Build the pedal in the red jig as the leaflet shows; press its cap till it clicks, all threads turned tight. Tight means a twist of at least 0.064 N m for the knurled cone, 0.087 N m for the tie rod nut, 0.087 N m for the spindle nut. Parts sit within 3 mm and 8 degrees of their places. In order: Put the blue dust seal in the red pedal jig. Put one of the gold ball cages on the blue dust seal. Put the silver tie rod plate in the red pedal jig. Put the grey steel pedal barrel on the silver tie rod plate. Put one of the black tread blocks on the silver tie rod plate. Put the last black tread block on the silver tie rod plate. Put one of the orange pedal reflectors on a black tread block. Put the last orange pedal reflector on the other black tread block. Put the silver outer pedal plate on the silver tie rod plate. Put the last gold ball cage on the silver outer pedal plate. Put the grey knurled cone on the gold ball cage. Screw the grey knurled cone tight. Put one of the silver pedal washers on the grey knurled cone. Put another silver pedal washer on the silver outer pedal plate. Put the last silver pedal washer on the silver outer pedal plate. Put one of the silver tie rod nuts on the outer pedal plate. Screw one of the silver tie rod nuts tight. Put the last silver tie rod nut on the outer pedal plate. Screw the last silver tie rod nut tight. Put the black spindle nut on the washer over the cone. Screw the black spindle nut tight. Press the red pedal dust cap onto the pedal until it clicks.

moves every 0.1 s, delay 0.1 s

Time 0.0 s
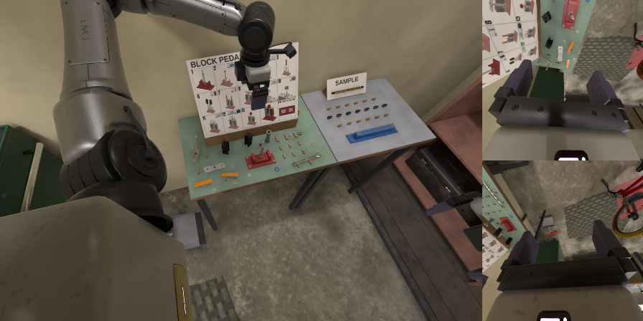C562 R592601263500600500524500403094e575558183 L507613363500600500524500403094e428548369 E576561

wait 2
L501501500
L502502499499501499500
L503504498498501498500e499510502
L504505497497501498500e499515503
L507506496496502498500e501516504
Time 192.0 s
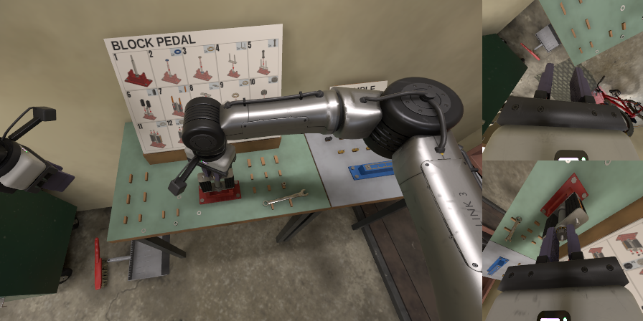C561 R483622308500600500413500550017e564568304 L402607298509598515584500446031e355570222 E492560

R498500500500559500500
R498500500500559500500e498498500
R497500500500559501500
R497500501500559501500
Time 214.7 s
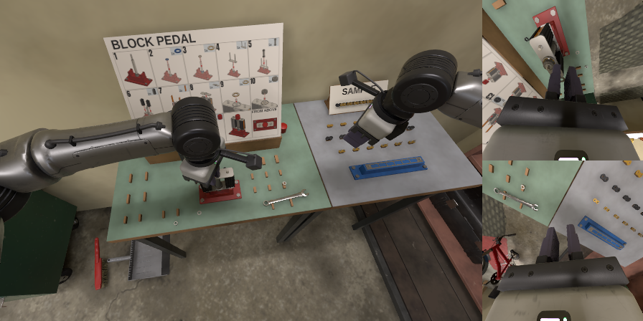C561 R565606323487598511565500576017e635564267 L483615303500600500463500407011e402573278 E492560

L528501514
L515513507
L505517502
L499513500
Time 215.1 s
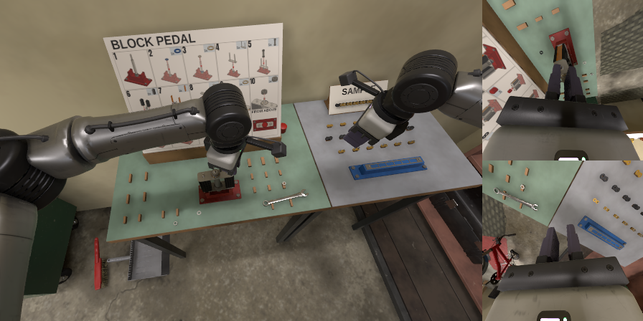C561 R565606323487598511565500576017e635564267 L493616308500600500463500407011e415572283 E492560

hold
R500500500
hold
L500500500
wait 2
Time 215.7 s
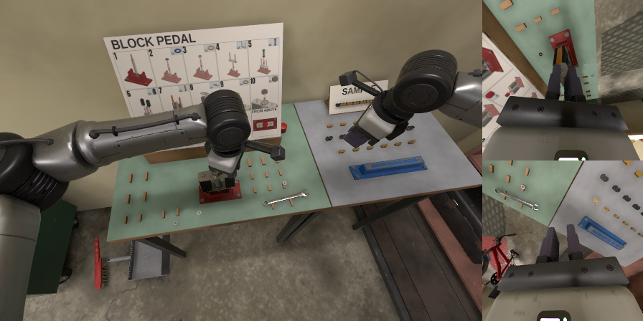C561 R565606323487598511565500576017e635564267 L493618308500600500463500407011e415574283 E492560

L501504500500501500500
L501508499e500501500
L501510499
L500508500
L500507500
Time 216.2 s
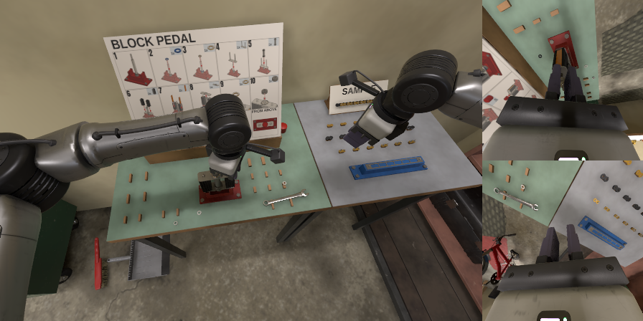C561 R565606323487598511565500576017e635564267 L493621308500600500462500407011e415574283 E492560

L500506500
L500504500
hold
hold
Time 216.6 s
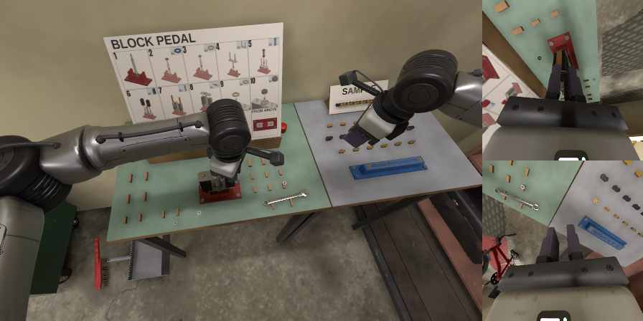C561 R565606323487598511565500576017e635564267 L493623308500600500462500407011e415576283 E492560

L500500500500500500510
L500500500500500500506
hold
hold
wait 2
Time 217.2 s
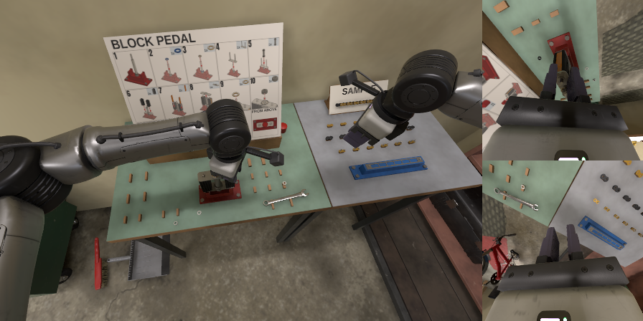C561 R565606323487598511565500576017e635564267 L493623308500600500462500407021e415576283 E492560

L500498500
L500490500
L499481500500501501500
L496475500502509503500
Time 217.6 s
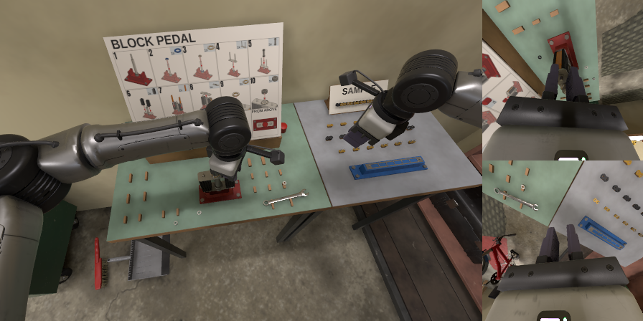C561 R565606323487598511565500576017e635564267 L493621308500600500462500407017e415575283 E492560

L492475498503520506504
L488486496507532510500
L485498495510540512500e494483497
L485504493512544512500
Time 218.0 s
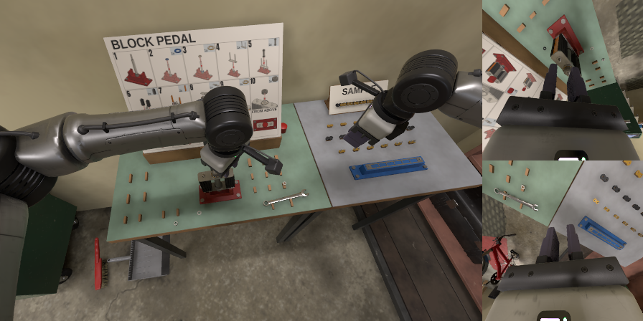C561 R565606323487598511565500576017e635564267 L489613307491599509433501425021e414568283 E492560

L485504493514545510500
L485505491515545507500
L485505490516545504500
L485505489517545501500
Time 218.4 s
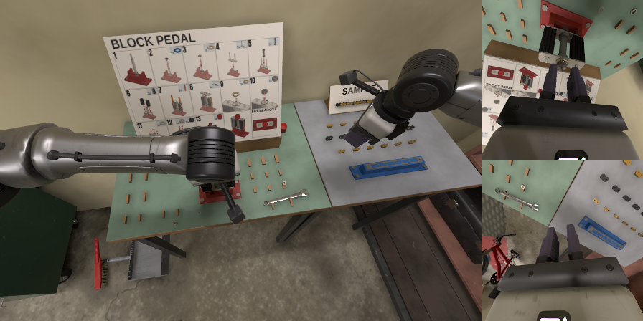C561 R565606323487598511565500576017e635564267 L483615304493593536402500481021e407564280 E492560

L485505487517545499500
L484507486516545496500
L484509486515544493500e445514455
L484517486513540492500
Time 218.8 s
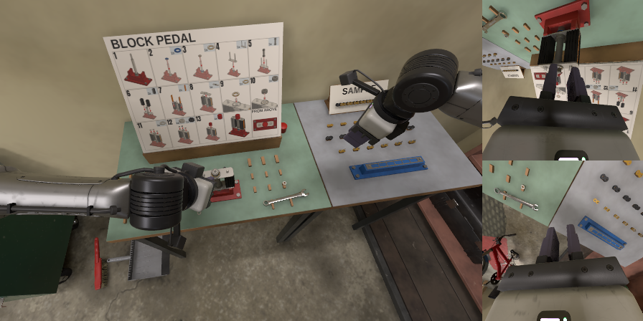C561 R565606323487598511565500576017e635564267 L476617299526582552411500545021e387567268 E492560

L487524488510533492500
L491532492506522494500
L495535497503512496500
L498537499
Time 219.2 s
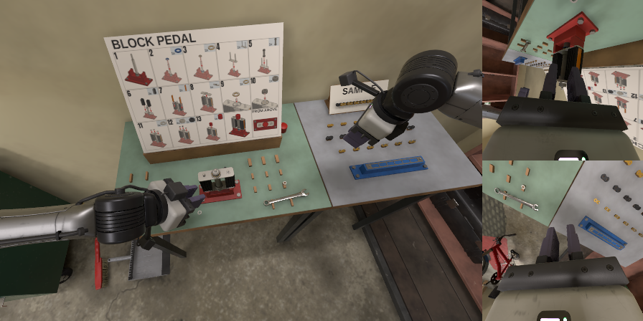C561 R565606323487598511565500576017e635564267 L472628294554571545436499577021e371575253 E492560

L500536500
L500530500
L500522500500500500500
L499512500
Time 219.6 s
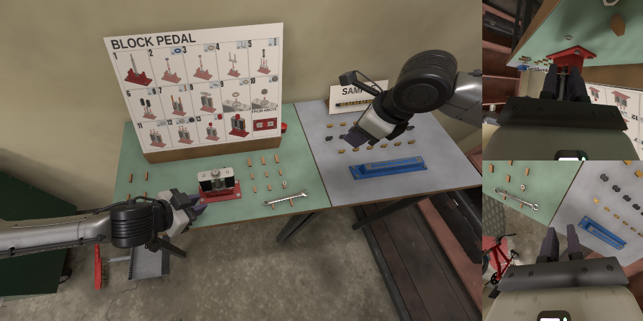C561 R565606323487598511565500576017e635564267 L472642294556571544438500578021e371584251 E492560

hold
hold
hold
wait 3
L501508501
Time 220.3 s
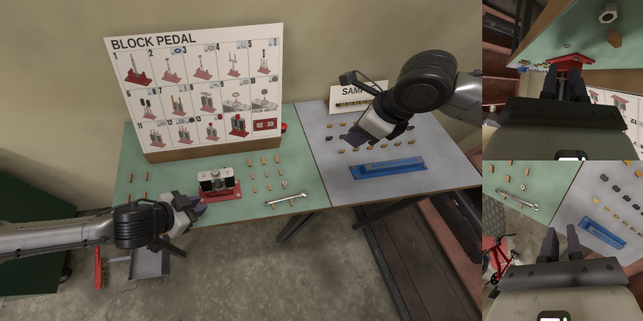C561 R565606323487598511565500576017e635564267 L471644294556571544438500579021e371586251 E492560

L501516501
L501519500
L500515499
L500508500
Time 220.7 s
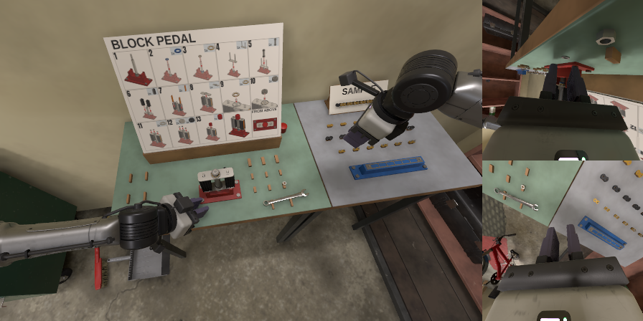C561 R565606323487598511565500576017e635564267 L472649294556571544438500579021e372590251 E492560

L499503500
hold
L500501500500500500497
hold
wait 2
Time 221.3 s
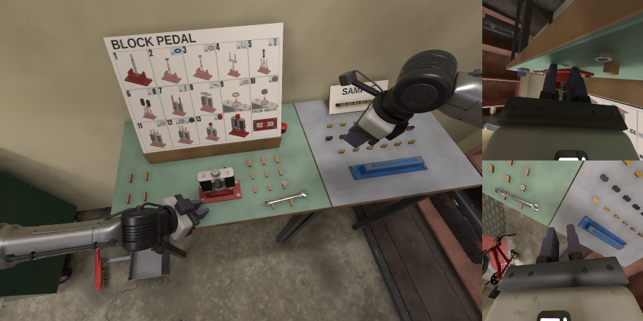C561 R565606323487598511565500576017e635564267 L472651294556570544438500579021e372591251 E492560

hold
L500501501500500501497
hold
L500501501500500500497
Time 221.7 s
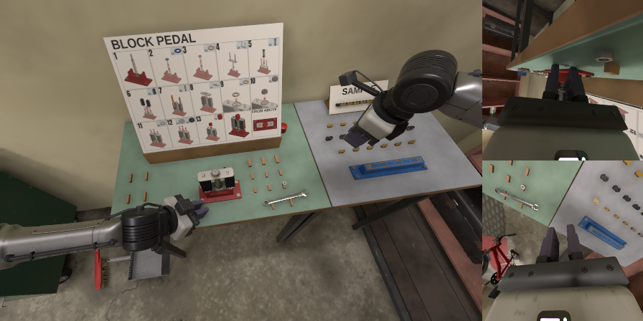C561 R565606323487598511565500576017e635564267 L472651294556571544438500579015e372591251 E492560

hold
L499501501500500500497
hold
hold
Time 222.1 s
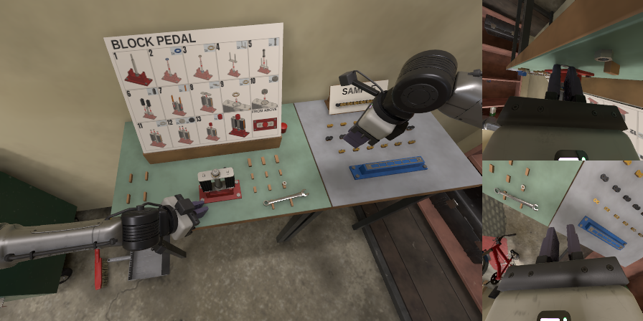C561 R565606323487598511565500576017e635564267 L472651294556571543439500579011e372591251 E492560

hold
hold
L500492500
L500482501
L500473501
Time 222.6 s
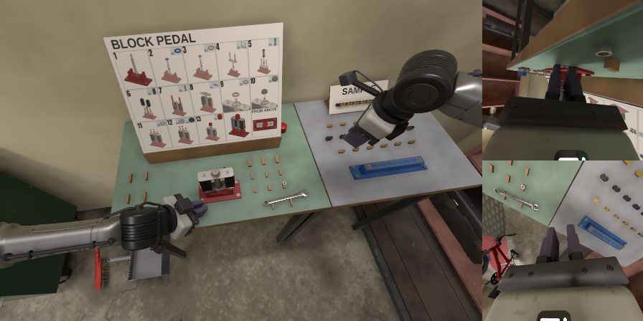C561 R565606323487598511565500576017e635564267 L472649294556571543438500579011e372590251 E492560

L500468500
L500466500
L501466501
L503466505
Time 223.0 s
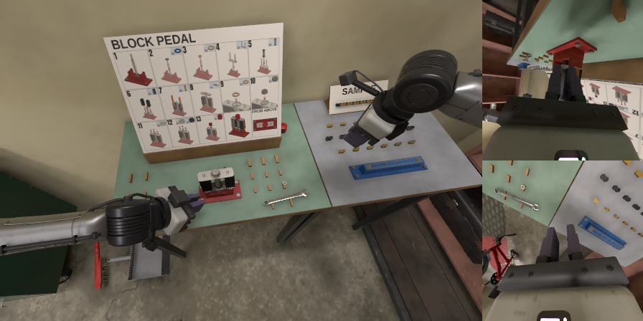C561 R565606323487598511565500576017e635564267 L471635294556571544438500579011e371581251 E492560

L505466509
L508466517
L511466525
L513470529
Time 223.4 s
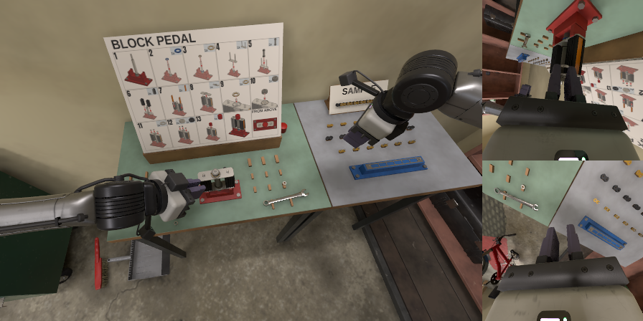C561 R565606323487598511565500576017e635564267 L474621299556571543438500579011e372570254 E492560

L513477528
L508494518
L503508508
L500511501
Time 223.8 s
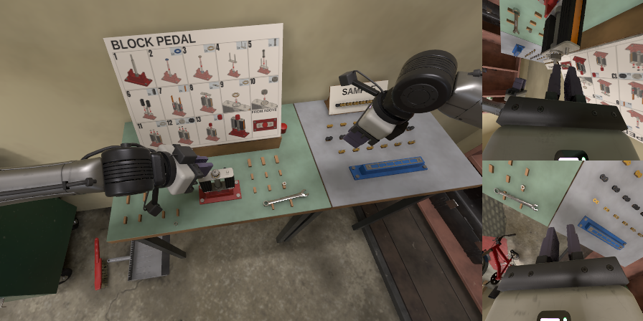C561 R565606323487598511565500576017e635564266 L478615309556571543439500579011e378562260 E492560

hold
hold
hold
hold
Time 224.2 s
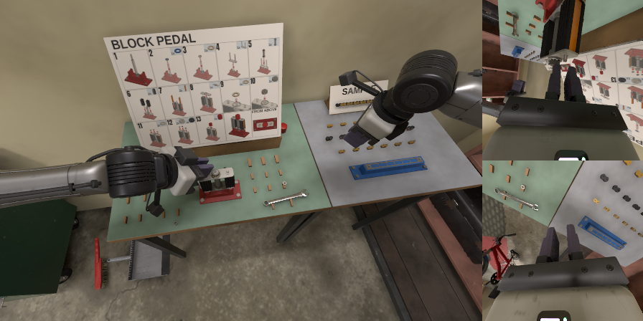C561 R565606323487598511565500576017e635564267 L478617309556571543439500579011e378564261 E492560

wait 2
L500503500
L499506499
L499508499
L500508499
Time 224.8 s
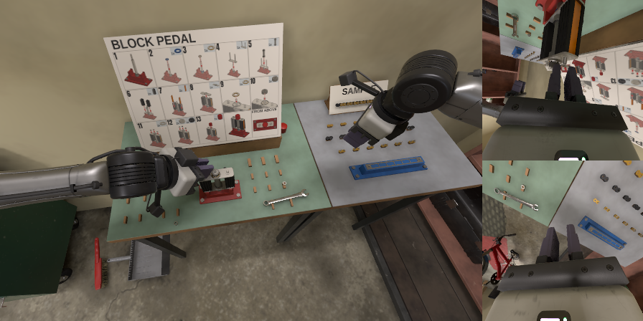C561 R565606323487598511565500576017e635564267 L478618309556571543439500579011e378565261 E492560

L500506500
hold
hold
L500500500500500500506
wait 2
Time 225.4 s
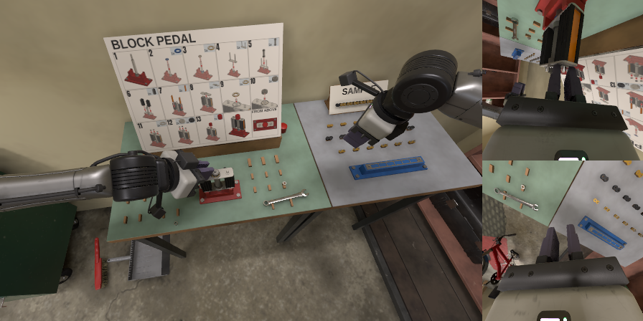C561 R565606323487598511565500576017e635564267 L478620309556571543439500579011e378567261 E492560

hold
hold
hold
L499499499
L495498495499498501500
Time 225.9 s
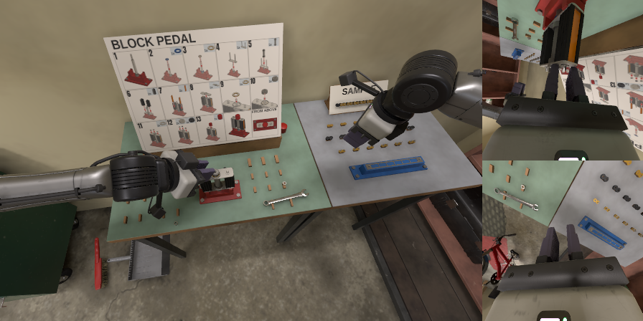C561 R565606323487598511565500576017e635564267 L478620309556571543439500579017e378567261 E492560

L490498490497494504500
L484504484492487508503
L479512478487480512500
L475519472482473514500
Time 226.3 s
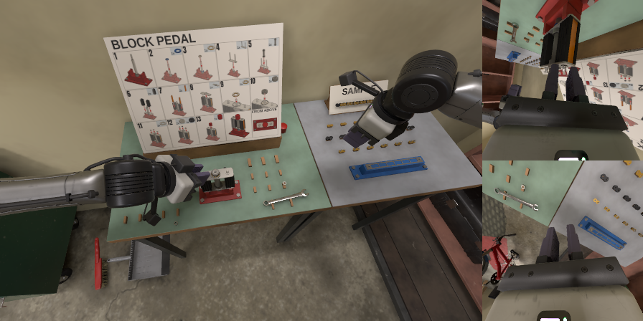C561 R565606323487598511565500576017e635564267 L474620305548576544432501573017e377565259 E492560

L473522468478469515500
L472523466475467513500
L472523467474467511500
L473523469474469508500
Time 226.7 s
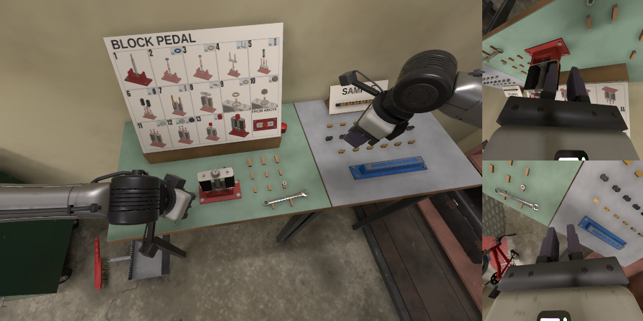C561 R565606323487598511565500576017e635564267 L463629292515594532408502538020e379564261 E492560

L477523473476473505500
L484526481483481502500
L492529490491489501500
L497526496
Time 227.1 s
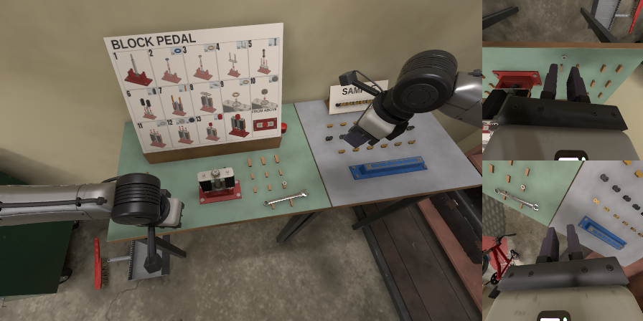C561 R565606323487598511565500576017e635564267 L454639282500600503400500501020e378569261 E492560

L500519499
L500510500
L500503501500500500500
hold
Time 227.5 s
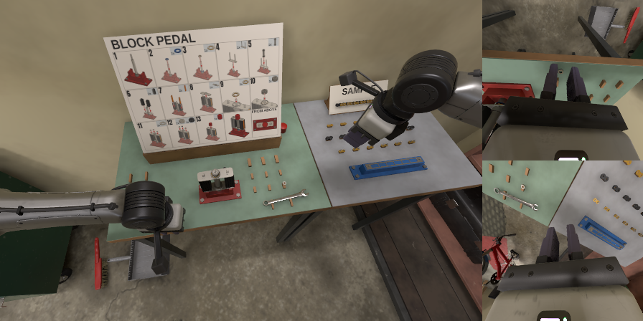C561 R565606323487598511565500576017e635564267 L453647281500600500400500498020e378574261 E492560

hold
hold
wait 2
L500508500500503500500
L500516500500506500500
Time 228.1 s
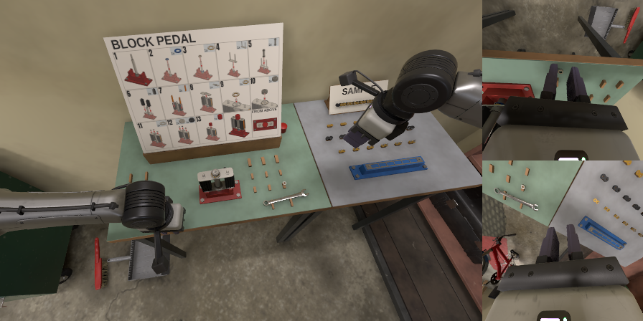C561 R565606323487598511565500576017e635564267 L453647281500600500400500498020e378574261 E492560

L500518500500506500500
L500514500
L500508500500501500500
hold
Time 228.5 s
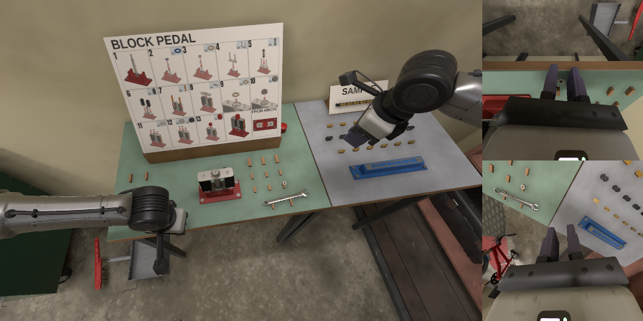C561 R565606323487598511565500576017e635564267 L453654281500600500400500504020e379577262 E492560

hold
L500500500500500500494
hold
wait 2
L500500500500500500494
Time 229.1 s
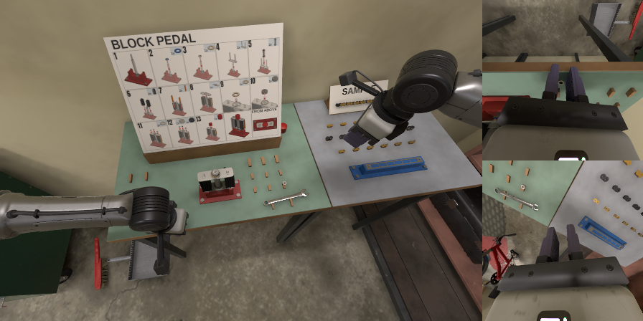C561 R565606323487598511565500576017e635564267 L453654281500600500400500504013e379578262 E492560

L500500500500500500496
L500500500500500500497
hold
L500500500500500500497
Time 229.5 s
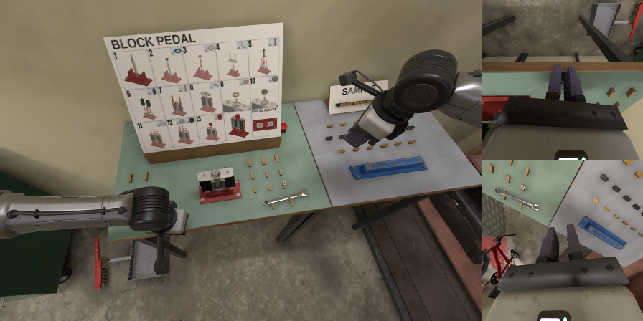C561 R565606323487598511565500576017e635564267 L453654281500600500400500504009e379578262 E492560

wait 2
L500489500
L500478500
L500469501
Re500501500 L499465500e496477497
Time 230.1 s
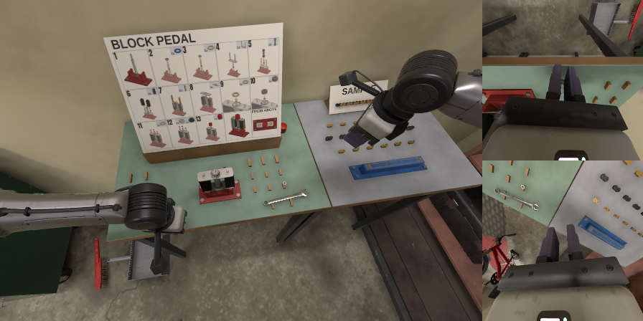C561 R565606323487598511565500576017e635564267 L453648281500600500400500504009e379575261 E492560

L500462500500499500500e496474496
L501462501500498500500
L504463502500494500500
L507463503500487500500
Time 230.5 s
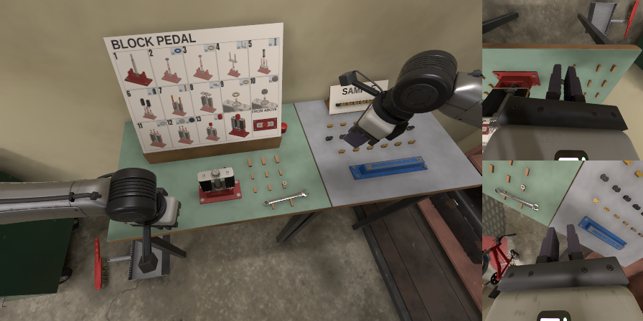C561 R565606323487598511565500576017e635564267 L453632281500600500400500502009e377566260 E492560

L513466507499476500500
L518470511499466500500e514480511
L523479514500457500500e520484516
L524488515500452500500e524490518
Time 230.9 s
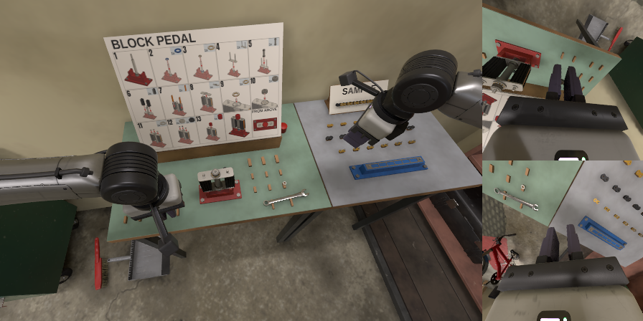C561 R565606323487598511565500576017e635564267 L459619284500600500407500464009e381558262 E492560

L524494516500450500500e524493518
L524497518500450500500e524494517
L523498519500450500500e524495516
L521498520500449500500e523495514
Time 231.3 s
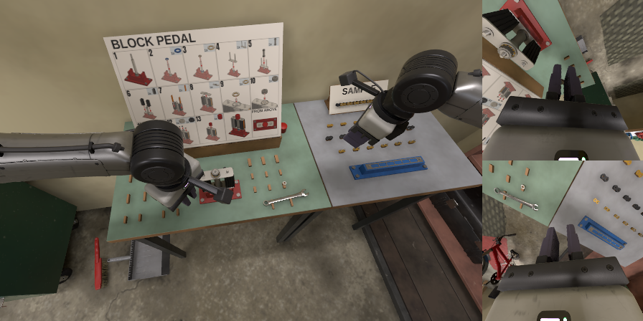C561 R565606323487598511565500576017e635564267 L469616291500600500454500411009e391554269 E492560

L520497520501449500500e521493512
L519497519501450500500
L518497519500450500500
L517498519500449500500
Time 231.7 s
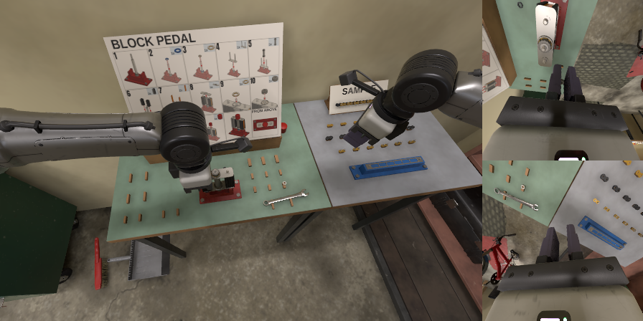C561 R565606323487598511565500576017e635564267 L478615299500600500524500403009e400552275 E492560

L516498518500449500500e519494508
L514498517501450500500e518491506
L513497517501450500500e517492505
L513498516500450500500e517494505
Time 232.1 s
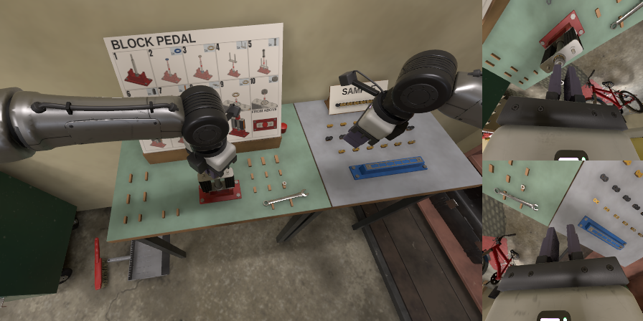C561 R565606323487598511565500576017e635564267 L484614307500600500583500444009e409549278 E492560

L513498514500451500500e517494505
L512501512501455500500e515495504
L507509508501470500500
L503515503500486500500
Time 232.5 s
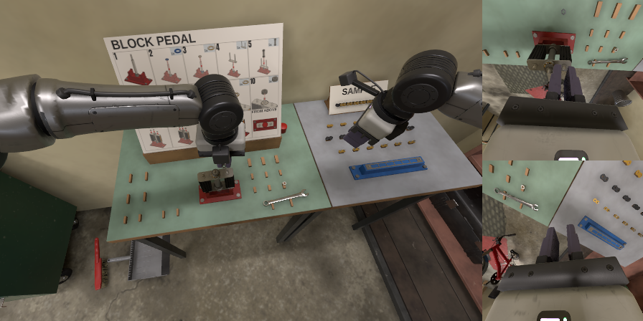C561 R565606323487598511565500576017e635564267 L489614313500600500600500508009e416547280 E492560

L500512500
hold
L500500500
hold
hold
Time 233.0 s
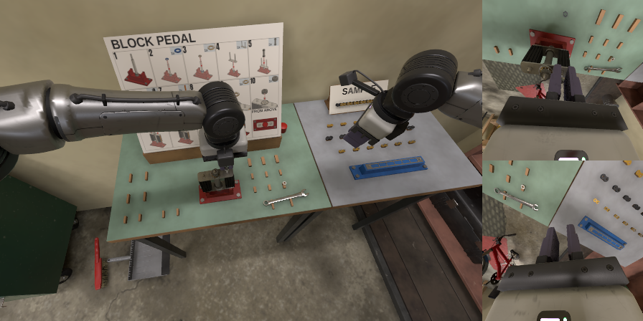C561 R565606323487598511565500576017e635564267 L490618313500600500599500514009e418549281 E492560

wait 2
L500505501500502500500
L501509501500505500500
L503509501500515500500
L504505500500524499500
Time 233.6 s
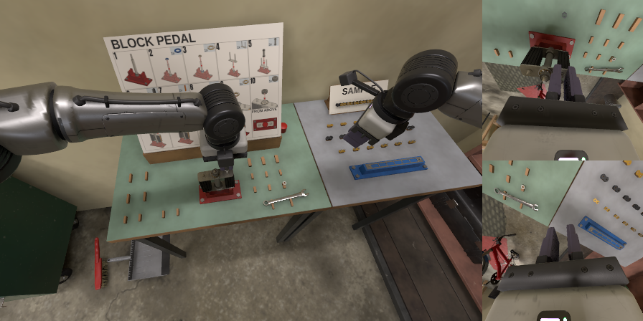C561 R565606323487598511565500576017e635564267 L490620313500600500599500511009e418551282 E492560

L504503500500529499500e503504502
L504502500500530500500
L504502500501527500500
L503502500501522500500
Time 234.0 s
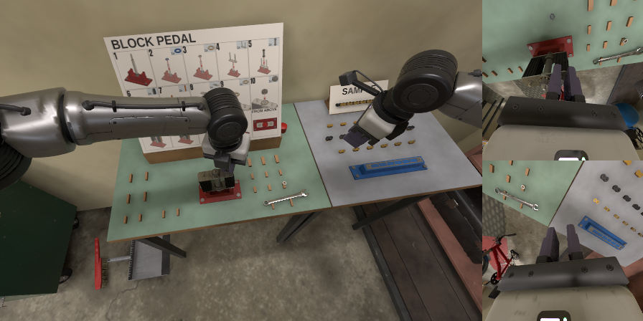C561 R565606323487598511565500576017e635564267 L491622313500600500596500472009e419553283 E492560

L502502500500513500500
hold
hold
L503501498501523500495
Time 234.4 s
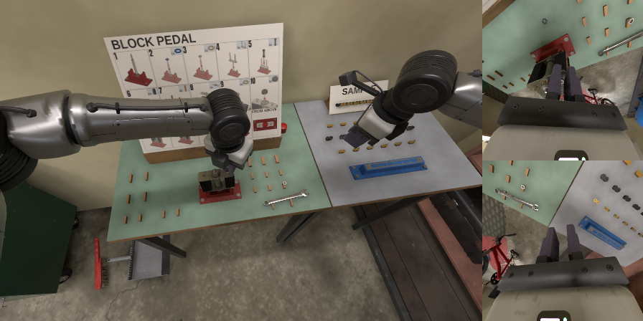C561 R565606323487598511565500576017e635564267 L492622313500600500588500453009e419554283 E492560

L505500496501546500500e501504501
L506500494500557500500e501504501
L505500493500557500500e501505501
L503500492500558500500e498504500
